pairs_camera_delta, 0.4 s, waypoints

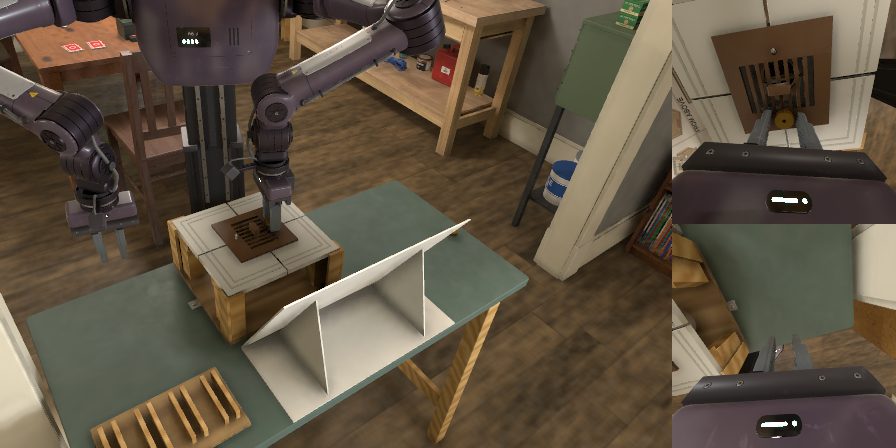R -424 55 970, -8 77 63, -90 21 -37, 23. L -139 -11 1097, -8 78 63, -40 -60 69, 36. Base. Camera 846, 8 -78 -62

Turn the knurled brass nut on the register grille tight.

R: position x=+0 y=+0 z=+0 rotation rx=-0.1 ry=+0.0 rz=+0.0 | L: position x=+0 y=+0 z=+1 rotation rx=+4.1 ry=-41.7 rz=-33.8 | base forward=+0 left=+0 turn_left=+0.0
